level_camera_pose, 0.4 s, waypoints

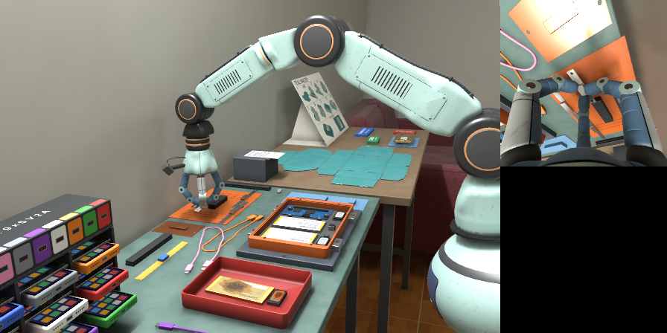R -131 415 1150, 2 100 -1, -15 1 99, 14, tips 0 -18 132, 9 5 132, -15 9 132. Base. Camera 445, -1 26 96, 100 3 0
R467604537502600499485501599014t500500500i500500500m500500500 B500500500

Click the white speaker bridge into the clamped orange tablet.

R471593534502600499485501599000t500503499i497499498m505497497
